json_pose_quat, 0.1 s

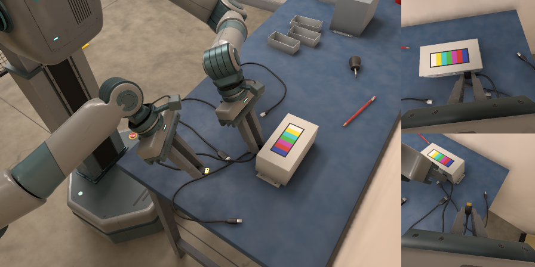R 612 -149 99, 47 17 -87, 33 -94 0, 19. L 697 17 52, 41 -4 -91, -8 -100 0, 21. Camera 878 -471 730, -38 51 -77, 85 52 -8
{"right": {"position": [0.612, -0.149, 0.099], "rotation": [0.046, -0.952, -0.164, -0.255], "gripper": 0.019}, "left": {"position": [0.697, 0.017, 0.052], "rotation": [0.009, 0.976, -0.041, 0.213], "gripper": 0.021}}

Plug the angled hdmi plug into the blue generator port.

{"right": {"position": [0.611, -0.149, 0.100], "gripper": 0.000}, "left": {"position": [0.695, 0.016, 0.052], "rotation": [0.010, 0.977, -0.042, 0.210], "gripper": 0.000}}
